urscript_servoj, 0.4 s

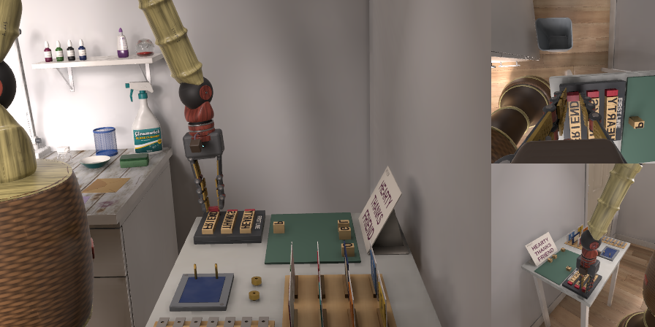R joints -16 19 40 100 -8 18 -43, 508 125 54, 7 -3 -100, 92 -39 7, 26. Torso joints 238. Base. Camera 178 -1300 550, 27 92 -27, 95 -30 -6
servoj([-0.2800, 0.3260, 0.6919, 1.7499, -0.1448, 0.3157, -0.7537])
rq_move(205)
set_torso([0.238])
set_base([0.000, 0.000, 0.0000])

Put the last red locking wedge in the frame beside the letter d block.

servoj([-0.2666, 0.3678, 0.6747, 1.7227, -0.0665, 0.3482, -0.8417])
rq_move(210)
set_base([0.000, 0.000, 0.0001])
